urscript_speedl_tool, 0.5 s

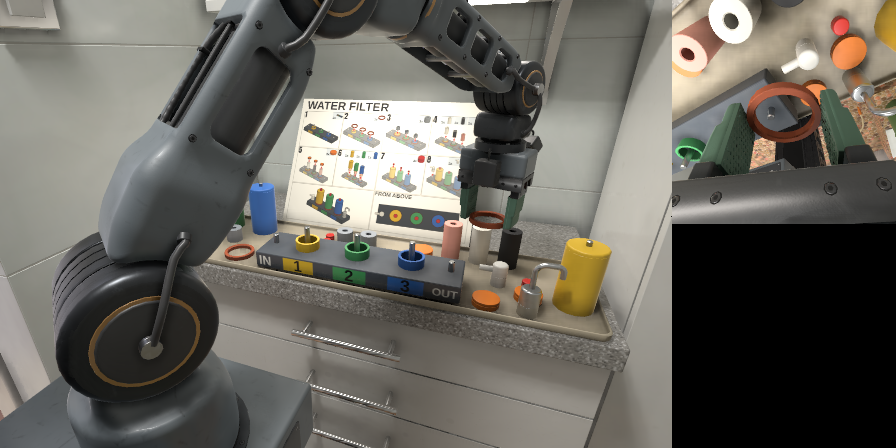R 239 235 566, 0 100 0, 76 0 -66, 57. Camera 364, -1 40 91, 100 2 0

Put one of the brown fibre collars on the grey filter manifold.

speedl(in_tool([-0.121, -0.146, 0.038, 0.00, 0.00, 0.00]), a=5)
rq_move(108)
